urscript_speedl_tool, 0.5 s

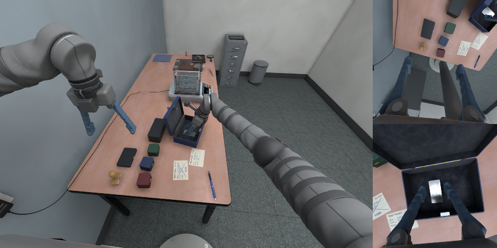R 15 641 575, -39 91 13, 32 0 95, 50. L -249 362 324, 0 100 0, 100 0 5, 124. Camera 688, 0 72 70, 100 0 0

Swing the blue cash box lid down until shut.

speedl(in_tool([0.151, 0.012, -0.196, -0.34, 0.03, 0.02]), a=5) # right
rq_move(171) # right
speedl(in_tool([0.000, 0.000, 0.000, 0.00, 0.00, 0.00]), a=5) # left
rq_move(0) # left
